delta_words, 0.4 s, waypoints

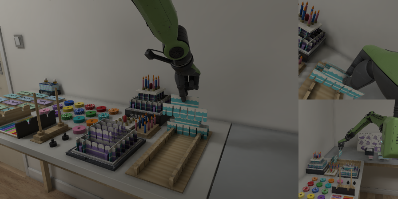R 118 197 665, 5 99 11, 53 -12 84, 0, tips 15 40 124, 16 53 126, 6 44 67, -10 42 60. Base. Camera 367, 0 29 96, 100 0 0

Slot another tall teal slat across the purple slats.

R left 2 up 41 near 2 tipaway 0t501508498i501493498m500500500r500500500 B500500500
